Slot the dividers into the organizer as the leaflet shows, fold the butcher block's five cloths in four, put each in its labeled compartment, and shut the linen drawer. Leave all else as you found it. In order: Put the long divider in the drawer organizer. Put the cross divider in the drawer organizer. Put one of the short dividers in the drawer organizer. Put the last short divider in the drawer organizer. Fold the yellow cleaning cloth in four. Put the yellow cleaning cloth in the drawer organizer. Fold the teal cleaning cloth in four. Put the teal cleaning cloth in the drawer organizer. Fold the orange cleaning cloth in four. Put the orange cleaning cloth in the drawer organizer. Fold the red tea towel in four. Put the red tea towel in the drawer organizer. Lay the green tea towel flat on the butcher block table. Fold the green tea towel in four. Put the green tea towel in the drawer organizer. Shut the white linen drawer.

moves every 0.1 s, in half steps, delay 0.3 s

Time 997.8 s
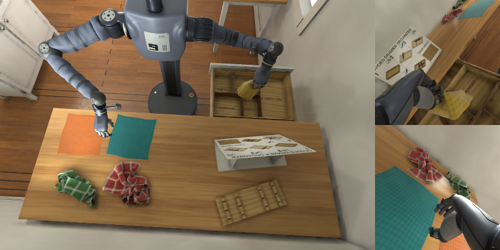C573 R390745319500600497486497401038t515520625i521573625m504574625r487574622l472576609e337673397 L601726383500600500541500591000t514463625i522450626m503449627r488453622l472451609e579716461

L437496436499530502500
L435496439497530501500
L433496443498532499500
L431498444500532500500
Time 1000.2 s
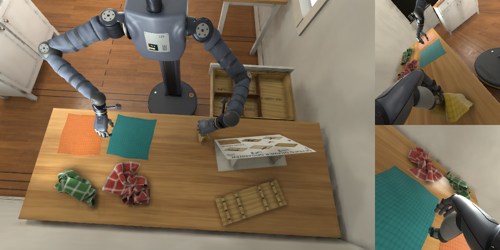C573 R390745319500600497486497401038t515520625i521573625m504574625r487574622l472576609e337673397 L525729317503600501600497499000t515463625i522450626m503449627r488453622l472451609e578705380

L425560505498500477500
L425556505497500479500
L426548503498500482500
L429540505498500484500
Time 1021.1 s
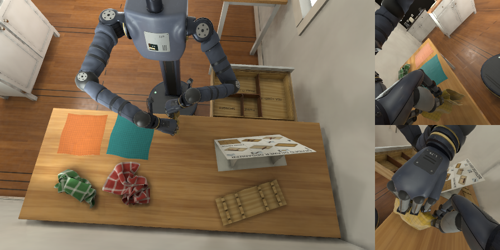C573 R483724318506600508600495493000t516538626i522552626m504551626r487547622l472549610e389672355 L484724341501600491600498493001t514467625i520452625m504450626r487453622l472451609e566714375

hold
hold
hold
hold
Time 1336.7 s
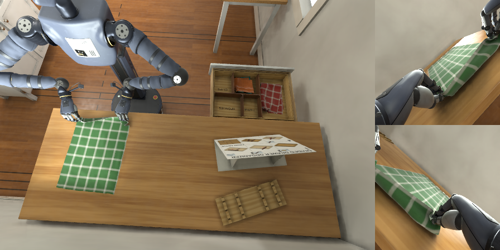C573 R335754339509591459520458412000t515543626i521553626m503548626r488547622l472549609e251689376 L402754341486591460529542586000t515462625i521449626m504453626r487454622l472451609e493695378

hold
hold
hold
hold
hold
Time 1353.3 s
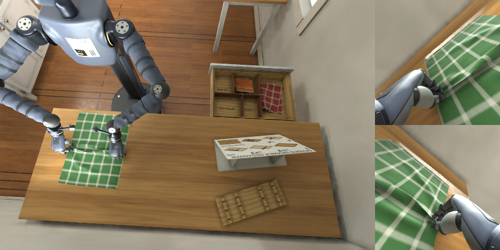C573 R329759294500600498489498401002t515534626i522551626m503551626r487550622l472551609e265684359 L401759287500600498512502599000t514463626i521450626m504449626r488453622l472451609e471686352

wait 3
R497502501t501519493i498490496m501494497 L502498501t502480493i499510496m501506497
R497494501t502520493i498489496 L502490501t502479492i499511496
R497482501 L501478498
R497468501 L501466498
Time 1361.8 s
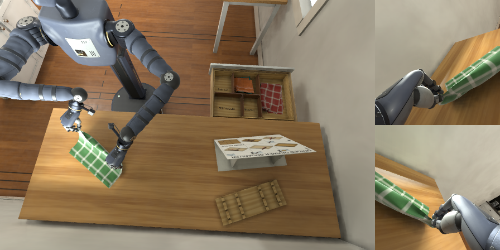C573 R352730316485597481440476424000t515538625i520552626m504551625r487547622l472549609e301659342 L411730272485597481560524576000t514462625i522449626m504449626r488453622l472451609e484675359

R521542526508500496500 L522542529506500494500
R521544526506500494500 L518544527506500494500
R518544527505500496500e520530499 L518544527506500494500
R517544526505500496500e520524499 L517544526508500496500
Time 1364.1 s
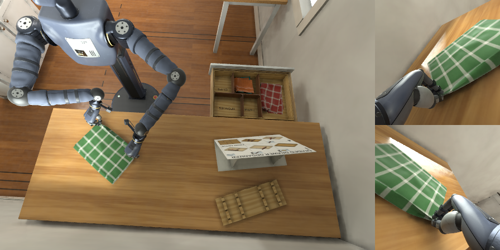C573 R365757333495600494438492422000t515538625i520552626m504551625r487547622l472549609e311681341 L424757289495600493562509578000t514462625i522449626m504449626r488453622l472451609e490682368

R508504513 L509504511
R506502509 L506502509
R504502508 L503500507
L502500504
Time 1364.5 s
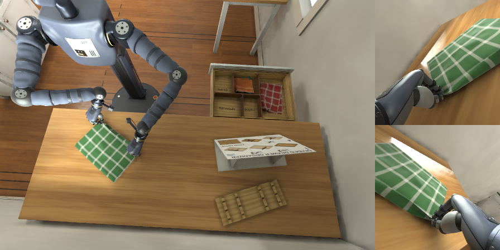C573 R367758336495600494438492422000t515538625i520552626m504551625r487547622l472549609e314683342 L426758292495600493562509578000t514462625i522449626m504449626r488453622l472451609e492682370

hold
hold
hold
R498494496 L498492496
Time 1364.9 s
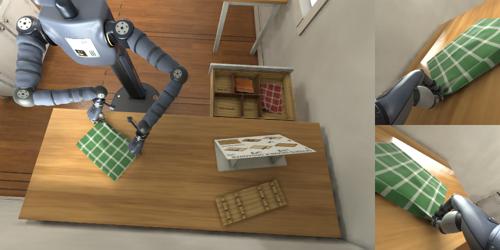C573 R368758337495600494438492422000t515538625i520552626m504551625r487547622l472549609e315683342 L427758293495600493562509578000t514462625i522449626m504449626r488453622l472451609e493682371

R496486495 L494486494
R492478490 L492478490
R491472489497500501500 L491470489499500502500
R488464485495500504500 L488462485495500504500
R485458483494500506500e493464496 L487456484492500504500e499484494
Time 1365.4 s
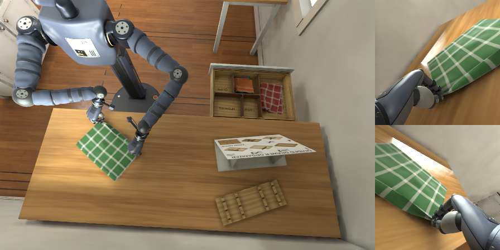C573 R368757337495600494438492422000t515538625i520552626m504551625r487547622l472549609e314682342 L427757293495600493562508578000t514462625i522449626m504449626r488453622l472451609e493682371

R485450480494500506500 L485450480494500506500
R482444476494500506500 L482444476494500506500
R479440474494500506500 L479440474494500506500
R478438471494500506500e480450501 L477436473492500504500e498492496
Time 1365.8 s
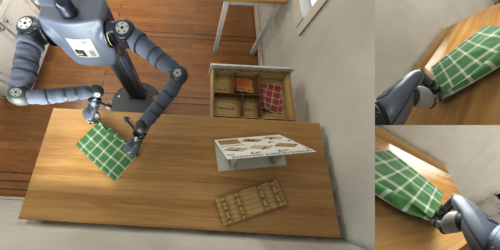C573 R365749334493599491439488422000t515538625i520552626m504551625r487547622l472549609e312677341 L424749290493599490561512578000t514462625i522449626m504449626r488453622l472451609e493679370

R477438470494500506500e486430503 L475438469492500504500e488480482
R476442467494500506500e484428506 L475442466494500506500e483478479
R473444465492500504500e480440508 L472444462494500506500
R471446461492500504500 L470448463494500506500
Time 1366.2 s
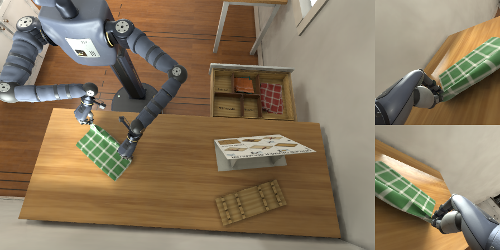C573 R361737328489598486439482422000t515538625i520552626m504551625r487547622l472549609e308668341 L420736284489598486561518577000t514462625i522449626m504449626r488453622l472451609e492677368

R467448459494500506500 L469448460492500504500
R467450459494500506500 L467450459492500504500
R467450459494500506500e476452515 L469450457494500506500
R469450457492500504500e479452517 L470448458494500506500
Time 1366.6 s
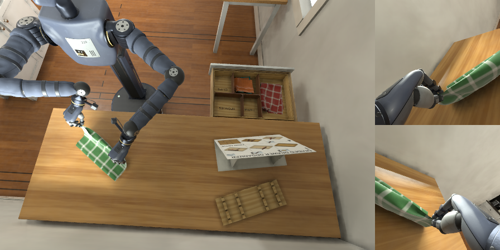C573 R355725320485597481440476424000t515538625i520552626m504551625r487547622l472549609e304655342 L414724276485597481560524576000t514462625i522449626m504449626r488453622l472451609e488673363

R469452457492500504500e477462516 L469452457492500504500
R467456456494500506500 L467456456492500504500
R464460454494500506500 L464460454492500504500
R461466450492500504500 L463466451494498506500
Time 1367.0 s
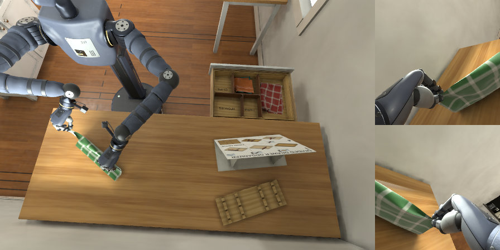C573 R348713310482595476441470425000t515538625i520552626m504551625r487547622l472549609e296644346 L406712266481595476559531575000t514462625i522449626m504449626r488453622l472451609e480670356

R462470448492500504500 L460470449493498507500
R461472447492500504500 L459472446492500504500
R458474448494500506500e482488512 L459474446492500504500
R458476448493500507500e483490510 L461476447492500504500
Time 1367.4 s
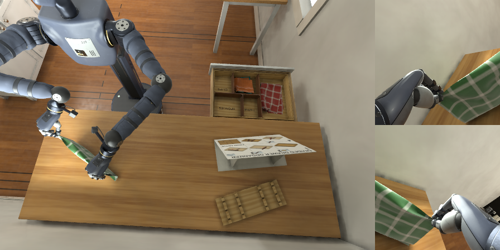C573 R341705301478594472442465426000t515538625i520552626m504551625r487547622l472549609e292641348 L399705257478594472558535573000t514462625i522449626m504449626r488453622l472451609e473669351

R464478454491500506500e487492508 L465478452492500504500
R470480458492500504500 L469480457491500506500
R475482466492500504500 L475484466493498507500
R478486471494500506500 L478488471494498506500
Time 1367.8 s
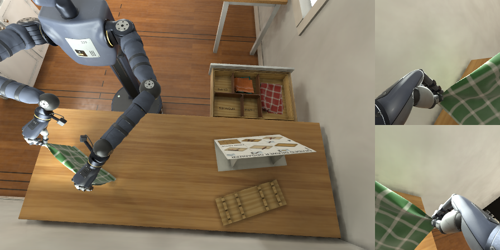C573 R332700289474591468444459428000t515538625i520552626m504551625r487547622l472549609e288639351 L391699245474591468557541571000t514462625i522449626m504449626r488453622l472451609e460670344

R481488478495500504500 L484490477495500504500
R486492481 L485490483
R488492485497500501500 L488492485497500501500
R491494489 L489492488
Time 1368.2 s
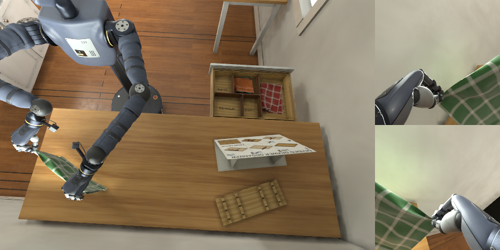C573 R326696281471588463445453430000t515538625i520552626m504551625r487547622l472549609e286638352 L385696237471588463554547570000t514461625i522449626m504449626r488453622l472451609e450671340

R494496494 L496496492
hold
hold
hold
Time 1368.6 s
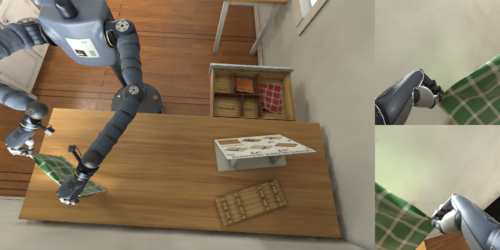C573 R323694278470588462446452431000t515538625i520552626m504551625r487547622l472549609e285638352 L382694233470587462554548569000t514461625i522449626m504449626r488453622l472451609e444671339

L500500500
hold
hold
hold
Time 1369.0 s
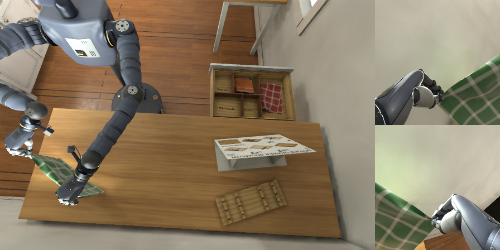C573 R323694277470588462446452431000t515538625i520552626m504551625r487547622l472549609e285639352 L382694233470587462554549568000t514461625i522449626m504449626r488453622l472451609e443671339

hold
hold
hold
hold
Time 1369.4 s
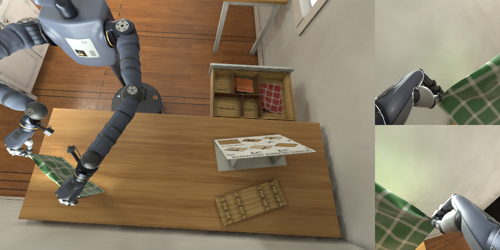C573 R323694277470588462446452431000t515538625i520552626m504551625r487547622l472549609e285639352 L381694233470587462554549568000t514461625i522449626m504449626r488453622l472451609e443671339

hold
hold
hold
L501500503
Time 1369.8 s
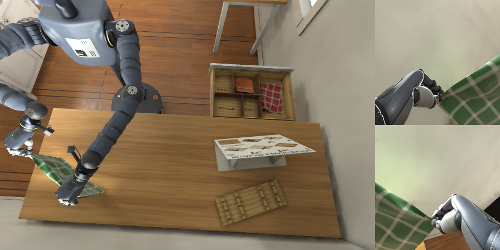C573 R323694277470588462446452431000t515538625i520552626m504551625r487547622l472549609e285639352 L381694233470587462554549568000t514461625i522449626m504449626r488453622l472451609e443671339

R502506504 L504506505
R506512509 L506512509
R510518514 L510518514
R514520519e511502495 L514520519e535502509
R520518528e513500495 L521518526
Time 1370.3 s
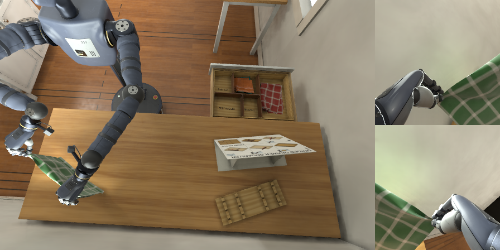C573 R323695278471588462446452431000t515538625i520552626m504551625r487547622l472549609e285639352 L382695233470587462554549569000t514461625i522449626m504449626r488453622l472451609e445672339

R525514534e513500495 L525512534
R531510540e516500494 L531510540
R533506541 L530506542
R530504542 L531504543
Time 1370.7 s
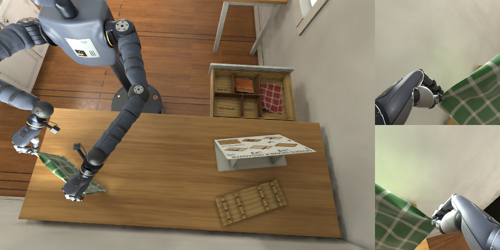C573 R326699281470588462446452431000t515538625i520552626m504551625r487547622l472549609e286639351 L385699237470587462554549568000t514461625i522449626m504449626r488453622l472451609e451672341

R530504542 L530502542
R530504542 L530504542
R531504540e526494493 L530504542
R531506540e534484496 L531508540
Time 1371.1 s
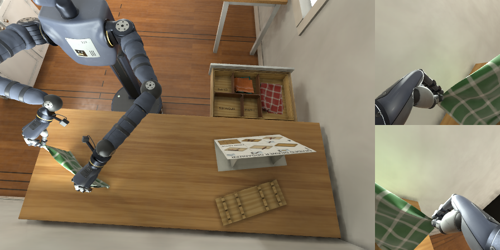C573 R333700290471587462446452431000t515538625i520552626m504551625r487547622l472549609e290640350 L391700246470587461554549568000t514461625i522449626m504449626r488453622l472451609e464672346

R531510540e537480498 L531510540
R528516538503500499500e534490496 L529516539504500498500
R526520537507500497500 L526520537507500497500
R524526533508500496500 L524526533507500497500
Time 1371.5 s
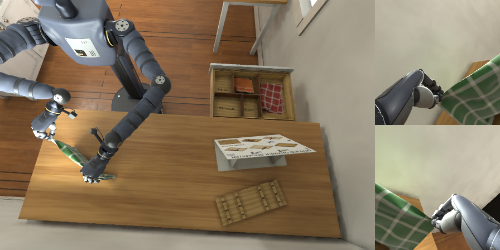C573 R339701299471588462446452431000t515538625i520552626m504551625r487547622l472549609e295638348 L398701254470587461554549568000t514461625i522449626m504449626r488453622l472451609e474671352

R522530532508500496500 L522530532506500494500
R522532529506502494500 L520532531507502493500
R522536529507500493500 L522536529509502494500
R520538528507500493500 L521538526508500496500
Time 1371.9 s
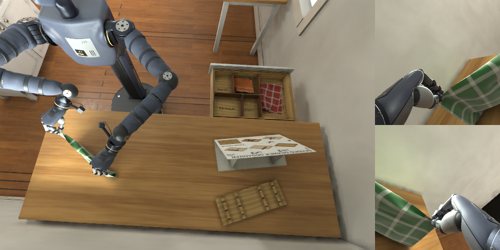C573 R345706306472589464445455430000t515538625i520552626m504551625r487547622l472549609e301638347 L404706262472589464555546570000t514461625i522449626m504449626r488453622l472451609e482672357

R518538527508500496500e518522491 L518538527506500494500e517500514
R519538525508500496500e520520492 L518538527506500494500
R519540525506500494500e516526491 L518538524508500496500
R518540524507500493500e514528493 L518540524509500494500
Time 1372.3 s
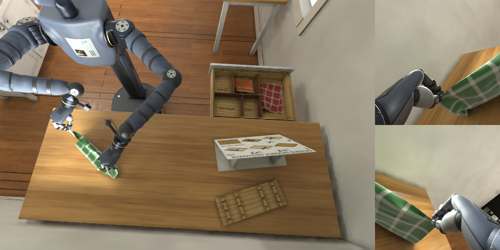C573 R350713313476592469443461428000t515538625i520552626m504551625r487547622l472549609e304644345 L408713269475592469557540572000t514461625i522449626m504449626r488453622l472451609e486673361

R518540524509500494500 L518540524507500493500
R518540524508500496500 L518540524506500494500
R518540524506500494500 L518540524508500496500
R518540524506500494500 L518540524509500494500
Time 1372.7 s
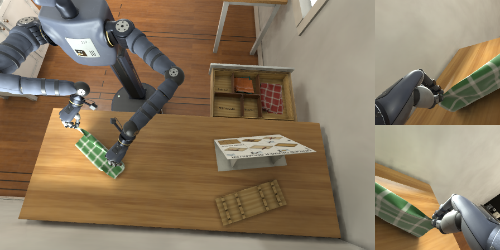C573 R355723319480595475441468426000t515538625i520552626m504551625r487547622l472549609e308651342 L413723275480595475559533574000t514461625i522449626m504449626r488453622l472451609e489674365

R516542523507500493500 L516542523507500493500
R514542522507500493500 L514544522506500494500
R513542521508500496500e512524496 L514542522506500494500
R515542520508500496500 L515542520506500494500
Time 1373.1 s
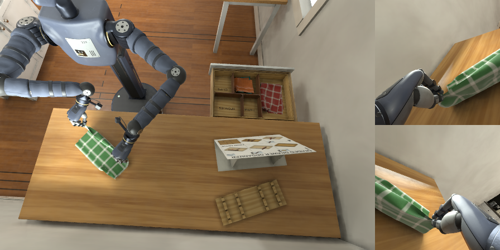C573 R358731324483596479441473424000t515538625i520552626m504551625r487547622l472549609e311656341 L417731279483596479560527576000t514461625i522449626m504449626r488453622l472451609e490676367

R517544521506500494500 L515542520508500496500
R514544522506500494500e504546498 L515544520509500494500
R514544519507500493500 L515544520507500493500
R514544519509500494500 L514544519506500494500e502506504
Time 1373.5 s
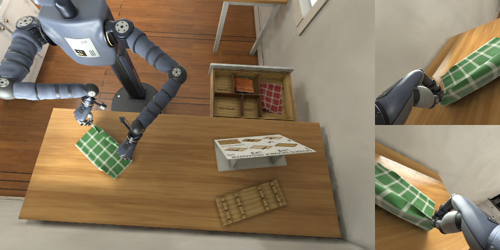C573 R361740328487598484439480423000t515538625i520552626m504551625r487547622l472549609e314662341 L420740284487598483561521577000t514461625i522449626m504449626r488453622l472451609e492678369

R514542519506500494500 L514540519506500494500e502502504
R512536518506500494500 L513536516506500494500
R508528513506500494500 L510530514506500494500
R506522509 L505522511505500496500
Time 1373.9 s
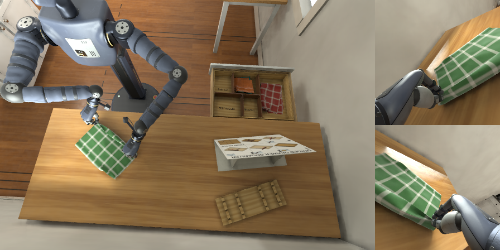C573 R365751333492599490439488422000t515538625i520552626m504551625r487547622l472549609e316673341 L424751289492599490561513578000t514461625i522449626m504449626r488453622l472451609e492680370

R503516507 L503516507
R502508504
R502502501
hold
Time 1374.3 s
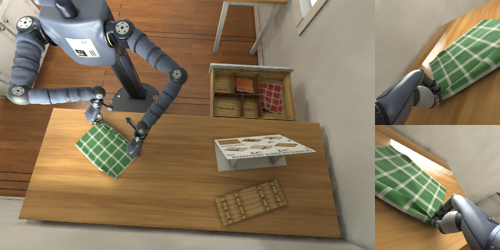C573 R367756336495600493438492422000t515538625i520552626m504551625r487547622l472549609e316676341 L426756291495600493562509578000t514461625i522449626m504449626r488453622l472451609e492681370

L500500500
hold
R504500505 L504500505
R508498510 L508498510
R510498514 L510498514
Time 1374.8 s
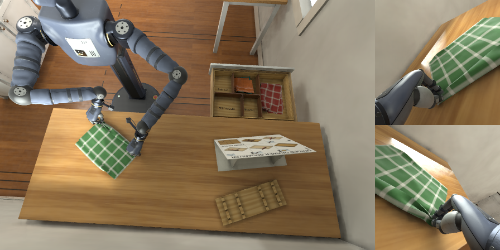C573 R367757336495600493438492422000t515538625i520552626m504551625r487547622l472549609e317677341 L426757292495600493562508578000t514461625i522449626m504449626r488453622l472451609e492682370

R510500517 L512500515
R510502517 L512500515
R510502514e503518502 L510502514
R508502510e498524503 L508502510
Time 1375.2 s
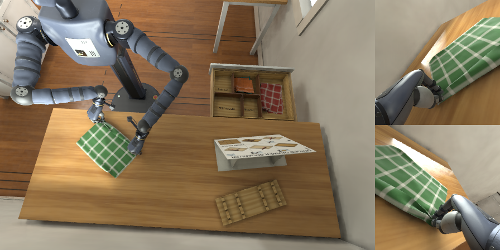C573 R369757338495600493438491422000t515538625i520552626m504551625r487547622l472549609e318678341 L428757294495600493562508578000t514461625i522449626m504449626r488453622l472451609e493681372

R504502505e493522503 L504504508
R501502503
hold
hold
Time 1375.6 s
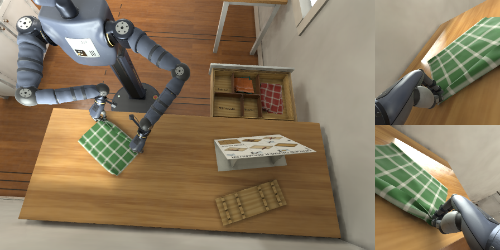C573 R371758341495600493438492422000t515538625i520552626m504551625r487547622l472549609e319681342 L430757296495600493562509578000t514461625i522449626m504449626r488453622l472451609e495681374

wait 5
Rt501516494i500492497m500497498r500502500l499502500 L500498500t502484494i498508497m500503498r499498500l500498500
R500498500t501503498i501503500m500507500r499511501l498510501 L500496500t501497498i499494501m499493500r499492500l498490501
R500496500t500488500i500515501m500518501r500521501l499520501 L500494500t501512500i499484501m499481501r499481502l499478501
R500494500t500483500i500518500m500516500r499522500l500522500 L500494500t501518499i500481500m500485499r500480500l500477500
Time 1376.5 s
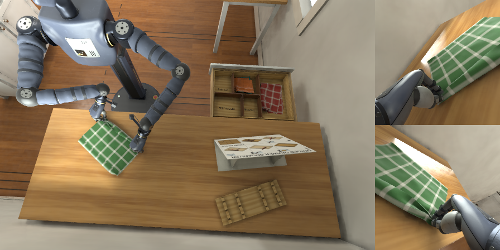C573 R371758341495600493438492422000t515538625i520552626m504551625r487547622l472549609e319683342 L430758297495600493562508578000t514461625i522449626m504449626r488453622l472451609e495681374

R500494500t500482500i500517500m500513500r501514499l501515499 L500494500t500518500i500483500m500487499r501487499l502485499
R499494502t500491500i500509499m500508500r501507499l501508499 L500494500i500491499m500493499r501492498l502493499
R499496502m500505500 Lt500503500i500497499m500495500r500495500
R500494500m500502500 L500494500r500496500
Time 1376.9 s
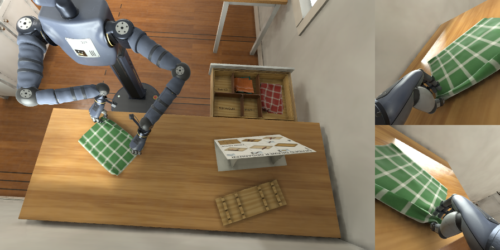C573 R371757341495600493438492422025t515527625i521567627m504567625r487568622l471570610e319682342 L430757297495600493562508578025t515473624i521433626m504433625r487434623l471429610e496681375

R500490500 L500490500
R500486500 L500484500
R500480500 L500480500
R500476500 L499478502
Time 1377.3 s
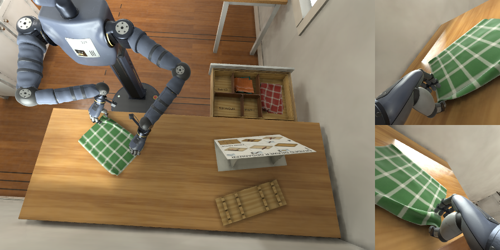C573 R371756341495600493438492422036t515521625i521572626m504572625r488573621l472574609e319682342 L430755297495600493562508578036t515479624i521428625m504427625r487428622l473425610e496680375

L497484501
R500496500
hold
hold
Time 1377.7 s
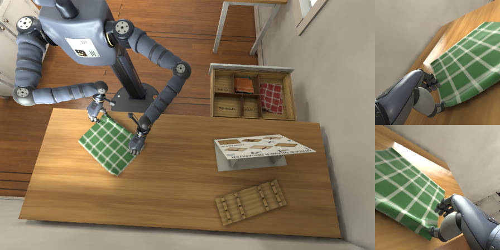C573 R371751341495600493438492422036t515521625i521572626m504572625r488573621l472574609e318680341 L430751297495600493562508578036t515479624i521428625m504427625r488427622l473425610e496679376

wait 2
R496494495503494499500t500497500i500503500m500503500r500503500l500503500 L500488500t500503500i500497500m500497500r500497500l500497500
R495486487503490499500 L500474500
R491478477504486498500 L499466502500496500500
R490474472505482496500r500501500 L499466502500492500500
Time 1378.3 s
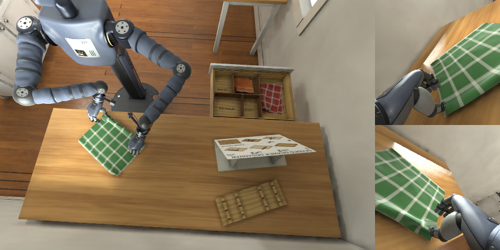C573 R371751341495600493439492422036t515521625i521573626m504572625r488573621l472575609e317679341 L430751297495600493562508578036t515479624i521428625m504427625r488427622l473425610e497678376

R487472465506476494500e452456499 L499468504503486499500
R488470461505472496500 L498472506504480498500
R487472458505470496500 L494480508507474497500e501488498
R492478458504468498500 L494488508507470497500
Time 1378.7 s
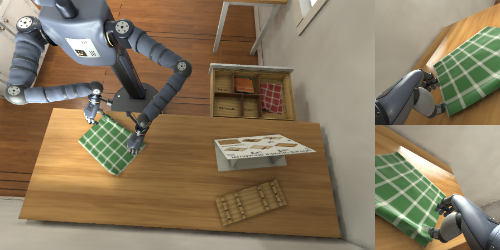C573 R370747337497600496446495416042t515518625i521575626m504575625r488575622l472577609e312674341 L430745297495600493559508580042t515481624i521425625m504424625r488424622l473422610e497677377

R495486458501466498500 L494490508507470497500
R498494460501466498500 L496492509505468496500
R498496463501466498500 L494494513504468498500
R498498463499468497500e470484509 L488496514503468499500
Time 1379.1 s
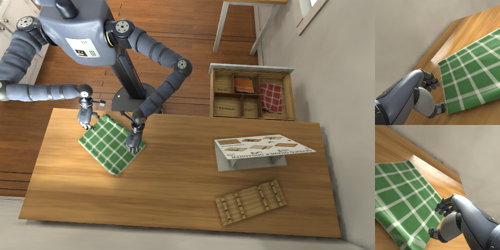C573 R368742328500600499466499406042t515518625i521575626m504575625r488576622l472577609e301666342 L429740298498600496544504590042t515481624i521425625m504424625r488424622l473422610e498675376

R500498461498468499500 L484496516503468499500
R500498461498466499500 L481498518503468499500
R498498463499466497500 L477502520500468500500
R498498463499468497500 L476504522499468502500
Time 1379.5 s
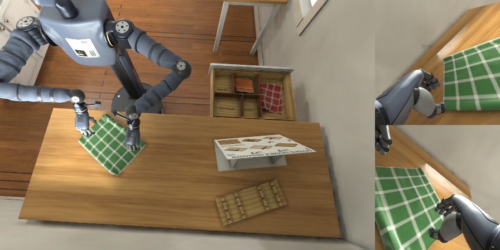C573 R367741319501600500493500400042t515518625i521575626m504575625r488576622l472577609e293662344 L427739301499600499519501598042t515481624i521425625m504424625r488424622l473422610e496676374

R498498463499468497500 L476502522499468502500
R500498461499466497500 L476502522500468500500e477504470
R500498461500466500500 L477502520500468500500e473504468
R498498463500466500500e492486504 L477502520500468500500
